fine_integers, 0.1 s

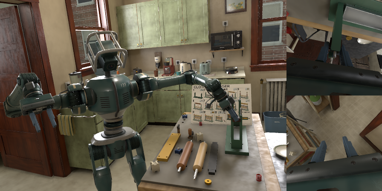R 531 -386 388, 62 17 -76, 26 -97 0, 45. L 535 528 210, 37 37 -85, -70 71 1, 29. Base. Camera 1409 -360 655, -90 38 -23, 41 91 -10
53120,-38589,38768,-28446,-3746,-10405,4537,53494,52846,20962,-9957,24193,2897,2900,0,0,0

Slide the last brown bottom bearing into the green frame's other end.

53133,-38592,38752,-28449,-3745,-10405,4537,53475,52791,20716,-9216,22372,3712,2677,0,-1,0
